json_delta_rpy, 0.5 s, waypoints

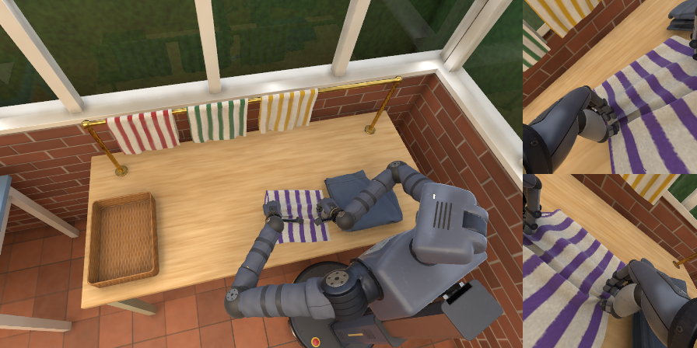R 388 -37 17, 9 5 -100, 94 -34 7, 15, tips 16 26 125, 21 56 126, 4 57 126, -13 56 122, -28 60 110. L 481 146 17, 3 -10 -99, -89 45 -7, 10, tips 15 -30 125, 21 -53 126, 4 -56 125, -13 -56 122, -28 -58 109. Base. Camera 99 494 1273, 41 -28 -87, -51 -86 3

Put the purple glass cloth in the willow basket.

{"right": {"position": {"x": 6.1, "y": -3.2, "z": -2.8}, "rotation": {"roll": -1.0, "pitch": -2.0, "yaw": -0.2}, "grip": 0.00, "thumb": {"thumb_x": -0.1, "thumb_y": 10.8, "thumb_z": 0.2}, "index": {"index_x": 0.0, "index_y": -8.6, "index_z": -0.8}, "middle": {"middle_x": -0.1, "middle_y": -10.0, "middle_z": 0.4}, "ring": {"ring_x": -0.1, "ring_y": -9.7, "ring_z": 0.1}, "little": {"little_x": 0.1, "little_y": -9.8, "little_z": 0.1}}, "left": {"position": {"x": 6.9, "y": -2.3, "z": -2.7}, "rotation": {"roll": -0.8, "pitch": -1.8, "yaw": 0.4}, "grip": 0.00, "thumb": {"thumb_x": 0.2, "thumb_y": -8.3, "thumb_z": -0.5}, "index": {"index_x": 0.2, "index_y": 4.1, "index_z": -0.4}, "middle": {"middle_x": 0.0, "middle_y": 5.4, "middle_z": 0.2}, "ring": {"ring_x": -0.1, "ring_y": 9.6, "ring_z": 0.1}, "little": {"little_x": 0.9, "little_y": 9.1, "little_z": 0.1}}}
